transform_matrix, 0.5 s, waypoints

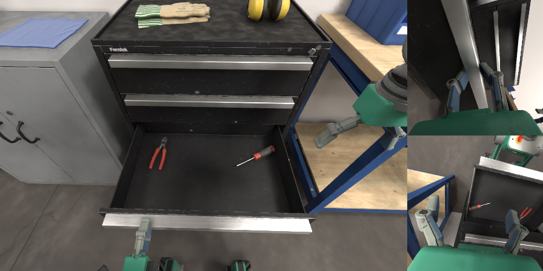R 371 -295 384, 0 0 -100, 0 100 0, 116. L 277 170 120, 100 0 2, -2 0 100, 20. Base. Head 2 49. Camera 119 2 701, 65 2 -76, 3 -100 0
right matrix: -1.000 0.000 -0.001 0.371 0.000 1.000 0.001 -0.295 0.001 0.001 -1.000 0.384; gripper: 0.116
left matrix: -0.002 -0.020 1.000 0.277 1.000 -0.001 0.002 0.170 0.001 1.000 0.020 0.120; gripper: 0.020
base: 0.000 0.000 0.000
head: 0.031 0.863

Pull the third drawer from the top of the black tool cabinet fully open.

right matrix: -1.000 0.000 -0.002 0.371 0.000 1.000 0.001 -0.295 0.002 0.001 -1.000 0.384
left matrix: 0.000 0.002 1.000 0.271 1.000 -0.006 0.000 0.171 0.006 1.000 -0.002 0.120; gripper: 0.000
